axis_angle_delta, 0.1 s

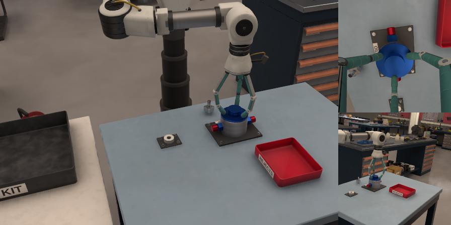R 589 -24 87, 0 0 -100, 76 -65 0, 57, tips 0 -35 199, 30 17 199, -30 17 200. Camera 1407 -541 730, -78 28 -56, 36 93 -4

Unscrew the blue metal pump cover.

position: 0.0 0.0 0.0; rotation: 0.00 0.00 -1.00 27.6; thumb: 0.0 -0.1 0.0; index: 0.0 0.0 0.0; middle: 0.0 0.0 0.0
